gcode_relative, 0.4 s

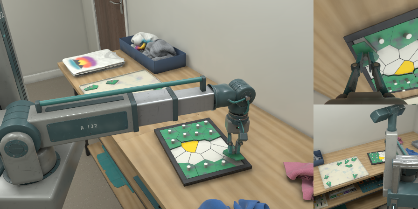R 688 175 58, 0 0 -100, -100 -2 0, 12. Base. Camera 452 -683 743, -3 87 -50, 100 2 -3

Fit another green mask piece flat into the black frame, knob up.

G91 G1 X0.2 Y-0.5 Z-12.9 A0.0 B0.0 C0.0 S0.0
